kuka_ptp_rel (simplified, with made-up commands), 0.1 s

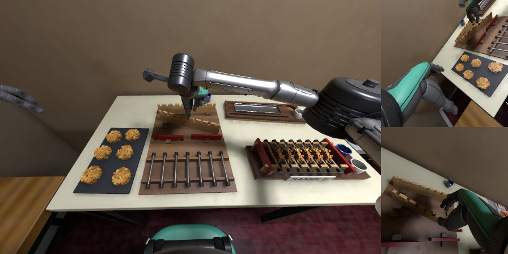R joints 92 23 -83 103 -132 101 -85, 521 -17 101, 1 -1 -100, 93 -36 1, 24, tips 15 27 124, 23 66 126, 6 66 125, -10 40 66, -21 39 59. L joints 70 124 -48 126 124 -60 -20, 346 395 220, 0 0 -100, -90 43 0, 96, tips 15 12 123, 21 -106 124, 4 -106 125, -13 -107 122, -28 -104 102. Torso joints 233. Base. Camera 144 -2 423, 67 -2 -74, -3 -100 0

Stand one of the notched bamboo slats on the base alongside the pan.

R: PTP_REL {A1 -0.01, A2 -0.19, A3 -0.27, A4 -0.17, A5 -0.05, A6 -0.16, A7 0.18}
R: GRIP(24.2)
L: PTP_REL {A1 0.01, A2 -0.01, A3 -0.07, A4 -0.07, A5 0.02, A6 0.00, A7 -0.08}
